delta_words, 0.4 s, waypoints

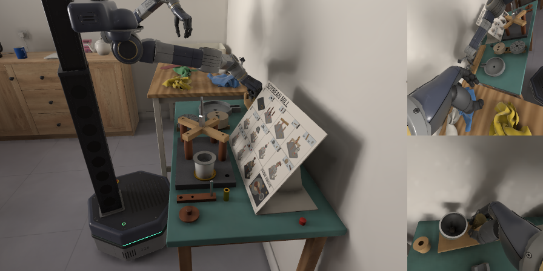R 275 490 1232, 17 96 23, 90 -5 -43, 9, tips 15 33 125, 24 57 126, 6 59 126, -10 40 66, -21 39 60. L -116 201 1425, 0 100 0, -78 0 62, 40, tips 15 -19 124, 24 -74 125, 7 -74 125, -10 -40 66, -21 -39 60. Base. Camera 1301, 0 51 86, 100 1 0

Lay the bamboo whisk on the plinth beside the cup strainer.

R up 1 close 9t501515495i499492497m500493496r500500497l500500497 L right 0 ccw 1 open 1t500500500r500499499l500500500 B500500500
